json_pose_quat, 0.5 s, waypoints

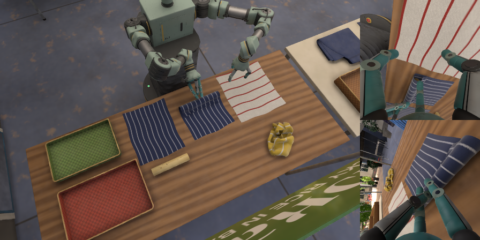R 483 -1 95, 87 0 -50, -50 -1 -87, 25, tips 0 26 135, 13 12 155, -15 8 156. L 463 265 119, 0 0 -100, 65 76 0, 99, tips 0 58 147, 50 -29 147, -50 -29 147. Base. Camera 991 -363 1203, -34 16 -93, 41 91 1
{"right": {"position": [0.483, -0.001, 0.095], "rotation": [0.352, -0.614, 0.610, -0.356], "gripper": 0.025, "thumb": [0.000, 0.026, 0.135], "index": [0.013, 0.012, 0.155], "middle": [-0.015, 0.008, 0.156]}, "left": {"position": [0.463, 0.265, 0.119], "rotation": [0.001, 0.344, 0.939, -0.002], "gripper": 0.099, "thumb": [0.000, 0.058, 0.147], "index": [0.050, -0.029, 0.147], "middle": [-0.050, -0.029, 0.147]}, "base": [0.000, 0.000, 0.000]}

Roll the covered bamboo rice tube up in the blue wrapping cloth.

{"right": {"gripper": 0.018, "thumb": [0.000, 0.015, 0.138], "index": [0.012, 0.012, 0.155]}, "left": {"gripper": 0.100, "index": [0.051, -0.029, 0.147]}}
